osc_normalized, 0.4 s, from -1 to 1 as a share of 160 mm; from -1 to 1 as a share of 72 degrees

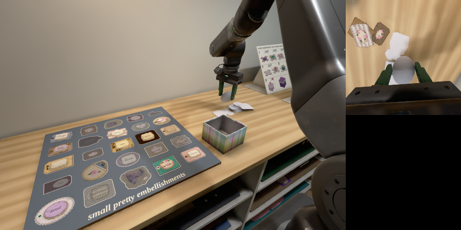R 626 -316 83, 5 -6 -100, 98 22 4, 56. Base. Camera 85 276 403, 77 -41 -49, -48 -88 -1

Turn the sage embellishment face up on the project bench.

[0.148, 0.374, -0.007, -0.363, -0.076, 0.023, 0.03, 0.000, 0.000, 0.000]
